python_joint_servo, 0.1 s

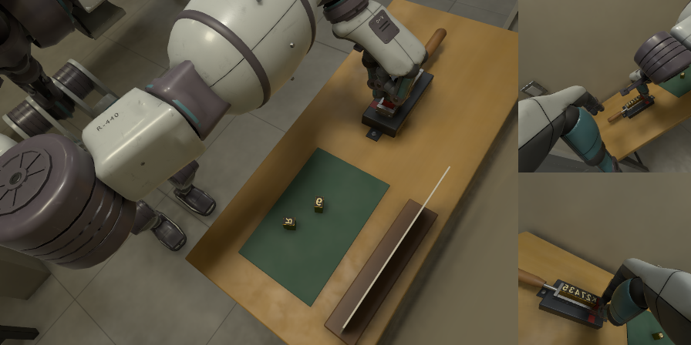R joints 132 -9 -89 83 59 -95 97, 700 352 81, 2 2 -100, 99 -11 1, 0, tips 21 47 153, 26 63 154, 9 55 85. L joints 86 108 -26 120 100 -71 22, 535 525 255, 0 0 -100, -100 0 0, 119, tips 21 14 152, 30 -128 154, 6 -130 154. Torso joints 288. Camera 851 -45 582, -41 26 -87, 76 62 -18
right.servo_j([2.304, -0.155, -1.547, 1.449, 1.022, -1.657, 1.687])
right.gripper.move(0.000)
right.move_thumb(0.021, 0.047, 0.153)
right.move_index(0.026, 0.063, 0.154)
right.move_middle(0.009, 0.055, 0.085)
left.servo_j([1.496, 1.883, -0.456, 2.088, 1.739, -1.237, 0.383])
left.gripper.move(0.119)
left.move_thumb(0.021, 0.014, 0.152)
left.move_index(0.030, -0.128, 0.154)
left.move_middle(0.006, -0.130, 0.154)
torso.move(0.288)

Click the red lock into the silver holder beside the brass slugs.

right.servo_j([2.288, -0.164, -1.561, 1.434, 1.028, -1.654, 1.679])
right.move_thumb(0.021, 0.050, 0.152)
right.move_index(0.026, 0.064, 0.155)
left.servo_j([1.492, 1.878, -0.453, 2.082, 1.737, -1.239, 0.380])
left.move_index(0.030, -0.129, 0.154)
